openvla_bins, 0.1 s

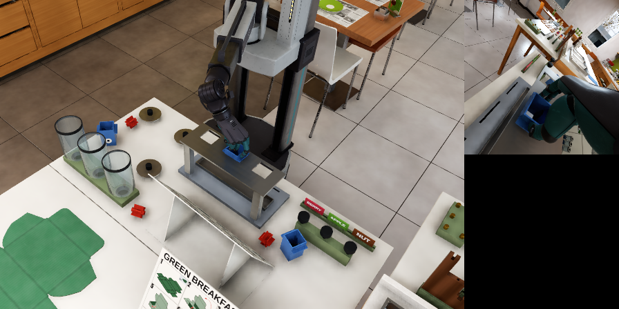R 15 -20 1509, -7 69 72, 78 49 -39, 51, tips 15 15 122, 23 82 123, 6 80 123, -8 28 64, -17 31 56. Base. Camera 2067, 6 -68 -73

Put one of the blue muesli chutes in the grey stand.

128 128 128 128 128 128 139 128 124 128 128 129 128 128 131 128 128 128 128 128 128 128 128 128 128
